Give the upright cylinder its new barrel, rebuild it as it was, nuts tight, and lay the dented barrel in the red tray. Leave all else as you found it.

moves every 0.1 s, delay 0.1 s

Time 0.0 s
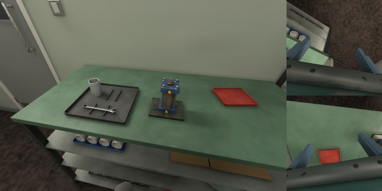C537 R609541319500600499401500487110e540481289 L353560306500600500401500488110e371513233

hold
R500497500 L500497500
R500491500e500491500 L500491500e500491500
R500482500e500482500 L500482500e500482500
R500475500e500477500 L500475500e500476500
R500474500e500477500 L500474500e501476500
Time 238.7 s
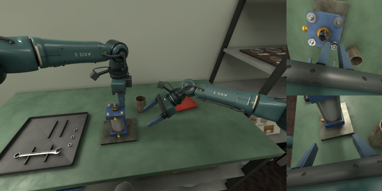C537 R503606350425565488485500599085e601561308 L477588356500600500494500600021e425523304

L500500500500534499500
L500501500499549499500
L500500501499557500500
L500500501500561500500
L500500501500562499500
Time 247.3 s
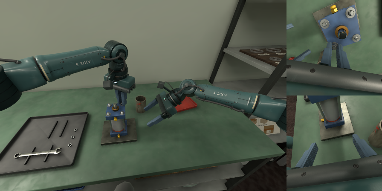C537 R503606350425565488485500599085e601561308 L477589356500600500411500545013e422537306

L501500500500466500500
L501500500501451500500
L500500500501443501500
L499500500500439501500
L500500500500438500500
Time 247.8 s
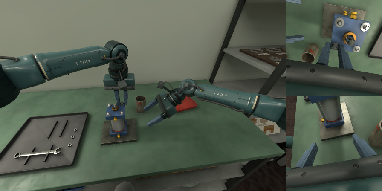C537 R503606350425565488485500599085e601561308 L477589356500600500401500483021e422535306

L500500500501438500500
L499500500501438501500
L499500500501437501500
L500500500501437500500e500493499
L501500500501437500500
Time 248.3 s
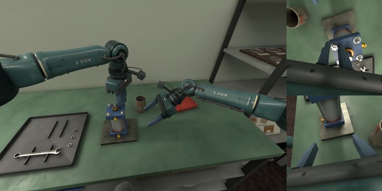C537 R503606350425565488485500599085e601561308 L477589356500600500472500404021e422534306

L500499500501438500500
L500500500500438500500
L500500500500438500500
L500500500501437501500
L500500500501437501500
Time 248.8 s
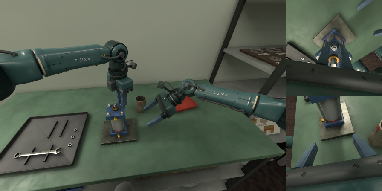C537 R503606350425565488485500599085e601561308 L477589356500600500566499425021e422531305

L500500500501439500500
L500500500500438500500e502492499
L500500500500437501500
L500500500501438501500
L500500500501438501500
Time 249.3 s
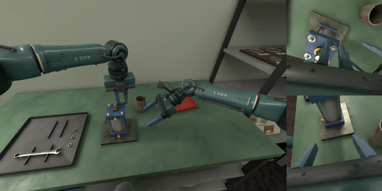C537 R503606350425565489485500599085e601561308 L477589356500600500592500539021e423528305

L500500500501438500500
L500500500501438500500
L500500499500441500500
L500500500500462500500
L500500500500486500500
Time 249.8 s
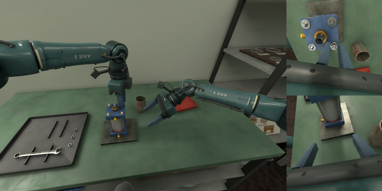C537 R503606350425565488485500599085e601561308 L477589356500600500507500600021e424525304

hold
hold
L499500500500501500479
L499500500500505500500
L500500500500525500500
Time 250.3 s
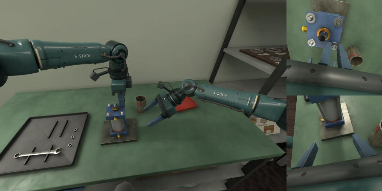C537 R503606350425565488485500599085e601561308 L477589356500600500495500600013e424524304

L500500501499547500500
L500500501499559500500
L500500501500562499500
L501500501500563499500
L501500501500563499500e500503501
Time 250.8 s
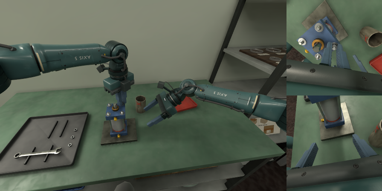C537 R503606350425565489485500599085e601561308 L477589356500600500567500574012e423527305

L501500501499562499500
L501500501499562499500
L501500501500563499500
L501500501500562499500
L501500501500562499500
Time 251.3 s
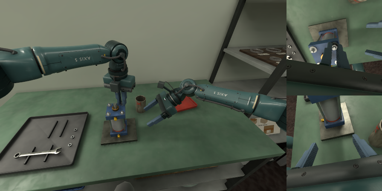C537 R503606350425565488485500599085e601561308 L477589356500600499596500471012e423530305

L501500501499562499500
L501500501499562499500
L502500501499562499500
L502500501499563499500
L502500501499563499500
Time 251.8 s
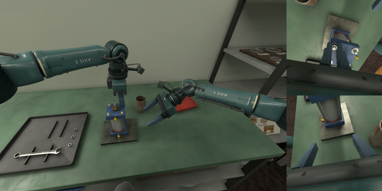C537 R503606350425565489485500599085e601561308 L477589356499600500505500400012e422533306

L502500501499562499500
L502500501499562499500
L502500500499562499500
L502500500499562499500e500500500
L502500500499563499500
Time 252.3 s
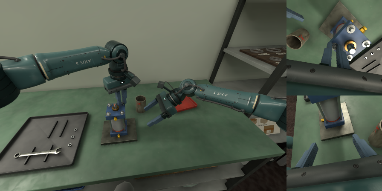C537 R503606350425565488485500599085e601561308 L477589356499600500412499452012e422535306

L502500500499560499500
L500500500500495500500
hold
hold
hold
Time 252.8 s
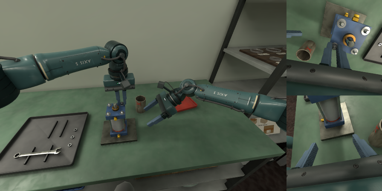C537 R503606350425565488485500599085e601561308 L477589356499600500402499481012e422535306

hold
hold
L500500500500500500510
L500500500500500500509
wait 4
L500497500
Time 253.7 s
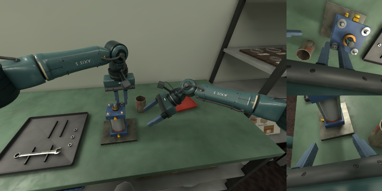C537 R503606350425565488485500599085e601561308 L477589356499600500402500480021e422535306

L500488500
L499478499500498500500
L494471497500492500500
L484474493500483500500
L472484487500469500500
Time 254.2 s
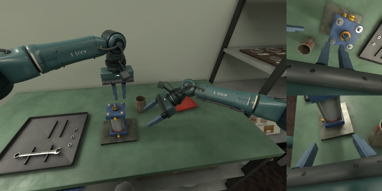C537 R503606350425565488485500599085e601561308 L476581355499600500403499475021e421531305

L462496481500457500500
L456502479501451500500
L454502478501449500500e457495475
L454502478500448500500e459495472
L455503478500448500500e462498471
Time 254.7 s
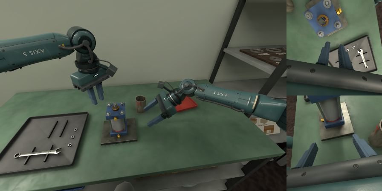C537 R503606350425565488485500599085e601561308 L457578346500600501445501416021e402528295

L456505479500449501500e466501471
L458508480500448501500e469502470
L461513481500448500500
L465518483500448500500
L469525485500448501500
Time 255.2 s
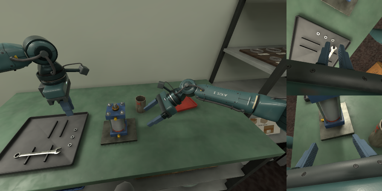C537 R503606350424565488485500599085e601561308 L432583334500600501544500410021e384529280

L474532487500448501500
L480540490500448500500e488513485
L486546493500450500500e493514492
L492552496500452501500e496516497
L497549498501459501500e501517504
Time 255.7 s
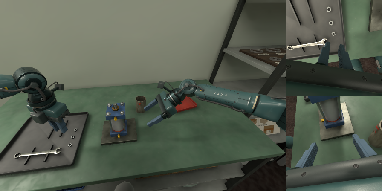C537 R503606350425565489485500599085e601561308 L421603329500600500598500482021e376536271

L499538499501470501500
L500524500501482500500
L500510500500492500500
hold
hold
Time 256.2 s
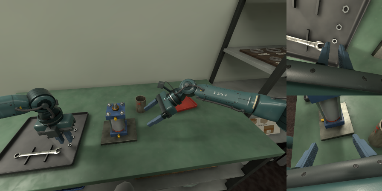C537 R503606350425565489485500599085e601561308 L421617328500600500598501521021e376542272

hold
L501509500
L501517501500501499500
L500521501
L499518501
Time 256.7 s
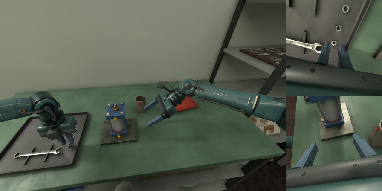C537 R503606350425565488485500599085e601561308 L421620329500600500598500520021e377543273

L500511500
L500504500501500500500
hold
hold
L500500500500500500488
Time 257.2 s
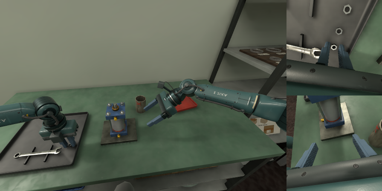C537 R503606350425565488485500599085e601561308 L421625329500600500598500520021e377545273

hold
hold
hold
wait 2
L500491500
L500480500500499500500
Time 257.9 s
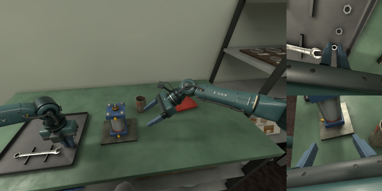C537 R503606350425565488485500599085e601561308 L421625329500600500598500520013e377545273

L500465500500494500500
L500454500500489501500e497481494
L501442501500482501500e498475494
L503438501499477500500
L511438503499471500500
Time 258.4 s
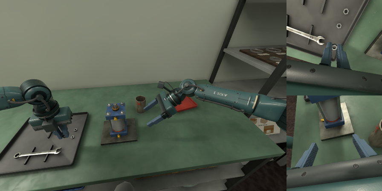C537 R503606350425565488485500599085e601561308 L421609329500600501595500530013e376538271

L521443506500467500500
L536455510500464501500
L548469513500462501500e529477531
L557486515500462501500e536480536
L560497516501464500500e540486536
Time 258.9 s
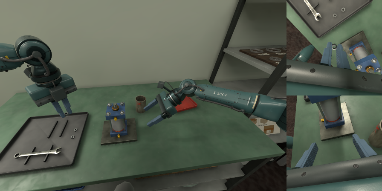C537 R503606350425565488485500599085e601561308 L435580333500600500558500581013e384526279

L558505515501468500500e541492534
L552506514501472499500
L539505510501479499500
L525504507501487499500
L512502504500494500500
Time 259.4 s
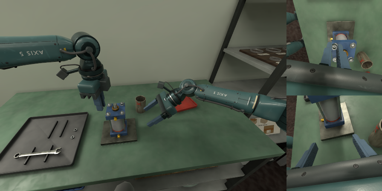C537 R503607350425565488485500599085e601561308 L463580340500600500508500600013e403521295

L504501501500498500500
L500500500
hold
hold
hold
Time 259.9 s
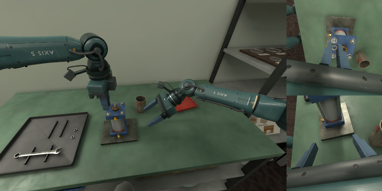C537 R503607350425565488485500599085e601561308 L466581341500600500503500600013e406521296

L500506500
L500512499
L500515499
L500512500
L500511500
L500509500
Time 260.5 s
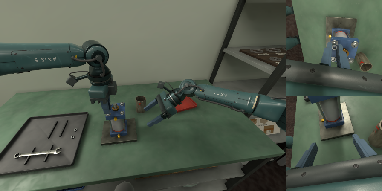C537 R503607350425565488485500599085e601561308 L466585341500600500503500600013e406524297

L500506500
hold
hold
hold
L499504500499520500500
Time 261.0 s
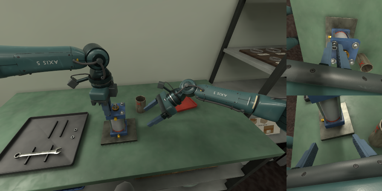C537 R503607350425565489485500599085e601561308 L466587341500600500503500600013e406524297

L499504500499541500500
L502502500499555498500
L502501500499559498500
L502501500499562499500
L501501500499563499500e499503500
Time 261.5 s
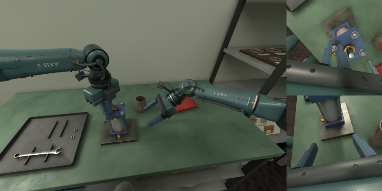C537 R503607350425565488485500599085e601561308 L465588341500600500566500575013e405527298

L501501499500563499500
L501501499499562499500
L501501499499562500500
L501501499499563500500
L501501500499562500500
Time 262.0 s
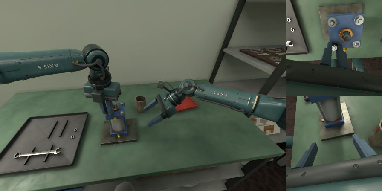C537 R503606350425565488485500599085e601561308 L465588341500600500596500472013e405530298

L501501500499563499500
L500501500499562499500
L500501500499562499500
L500501500499562500500e501502501
L500501500499562500500
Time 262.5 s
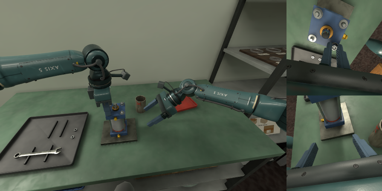C537 R503606350425565489485500599085e601561308 L466588341500600500516500401013e404533298

L500501501499562500500
L500501501499562500500
L500501501499562499500
L501501501499561499500
L501501501500562499500
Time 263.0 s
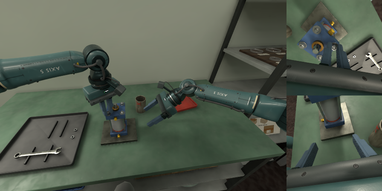C537 R503606350425565489485500599085e601561308 L465588341500600500418500442013e404535298

L501501501500562500500e500501500
L501501501500563500500
L501501501499558499500
L502501501499537499500
L502501501500514500500
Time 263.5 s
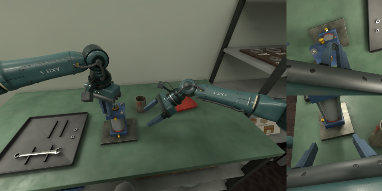C537 R503606350425565488485500599085e601561308 L465588341500600500412500547013e404537299

hold
hold
L500500500500500500500
hold
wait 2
L501500501500483499510
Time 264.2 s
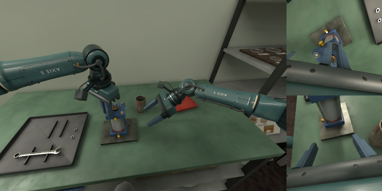C537 R503606350425565488485500599085e601561308 L465588340499600500419499558013e404537299

L502501501501465499508
L501501501501451500500
L500500500501443501500
L500499500500439500500
L500500500501438500500e501495500
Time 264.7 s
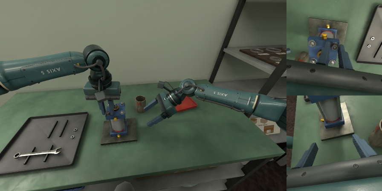C537 R503606350425565488485500599085e601561308 L466588341499600500401500487021e404537299

L500500500501437500500
L500499500501438500500
L500500500501437500500
L499500500500438500500
L500500500500438500500e500494499
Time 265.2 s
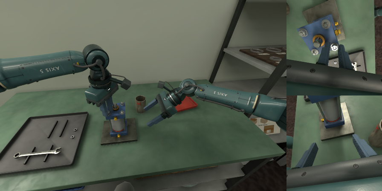C537 R503606350425565488485500599085e601561308 L466588341500600500469500405021e404535298

L500500500501438500500
L500500500501437501500
L500500500501438501500
L500500500501438500500
L500500499501438500500e500493499
